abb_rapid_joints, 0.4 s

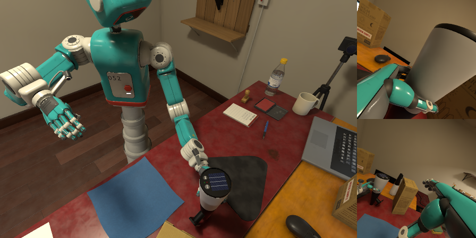R joints 77 27 -43 94 -102 61 -154, 413 19 343, 0 62 -79, 77 50 40, 63, tips 10 -24 69, 14 87 70, 2 88 71, -8 88 68, -21 83 54. L joints 19 19 11 80 -37 -17 140, 467 333 151, 98 -18 -6, -18 -98 1, 57, tips 9 6 82, 14 -63 84, 3 -59 83, -9 -59 80, -18 -59 72. Torso joints 349. Camera 713 232 666, -73 0 -69, -5 100 4
T_ROB_R: MoveAbsJ [77.2,26.6,-42.6,93.8,-101.7,61.4,-154.2], vmax, fine, tool0;
T_ROB_R: g_MoveTo 63.4;
T_ROB_R: Set_thumb [9.7,-24.5,69.4];
T_ROB_R: Set_index [13.9,87.2,69.9];
T_ROB_R: Set_middle [2.5,88.0,71.1];
T_ROB_R: Set_ring [-8.4,88.2,68.2];
T_ROB_R: Set_little [-20.7,83.2,54.1];
T_ROB_L: MoveAbsJ [18.8,18.6,11.2,80.0,-37.4,-16.5,140.2], vmax, fine, tool0;
T_ROB_L: g_MoveTo 57.3;
T_ROB_L: Set_thumb [9.0,6.1,81.6];
T_ROB_L: Set_index [13.5,-63.5,83.8];
T_ROB_L: Set_middle [2.7,-58.8,82.8];
T_ROB_L: Set_ring [-8.7,-58.7,80.3];
T_ROB_L: Set_little [-18.5,-58.9,72.1];
Set_torso [349.3];

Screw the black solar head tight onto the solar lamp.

T_ROB_R: MoveAbsJ [77.2,26.6,-42.6,93.9,-101.7,61.4,-154.1], vmax, fine, tool0;
T_ROB_R: Set_thumb [9.6,-24.6,69.3];
T_ROB_R: Set_index [13.9,87.3,69.6];
T_ROB_R: Set_middle [2.5,88.1,71.0];
T_ROB_R: Set_ring [-8.3,88.2,68.1];
T_ROB_R: Set_little [-20.7,83.1,54.1];
T_ROB_L: MoveAbsJ [14.0,19.3,2.9,97.6,-34.7,-29.0,131.5], vmax, fine, tool0;
T_ROB_L: g_MoveTo 41.0;
T_ROB_L: Set_thumb [10.0,-12.9,84.6];
T_ROB_L: Set_index [13.6,-56.9,84.8];
T_ROB_L: Set_middle [2.4,-48.1,80.9];
T_ROB_L: Set_ring [-7.8,-55.9,80.3];
T_ROB_L: Set_little [-18.2,-59.5,71.6];
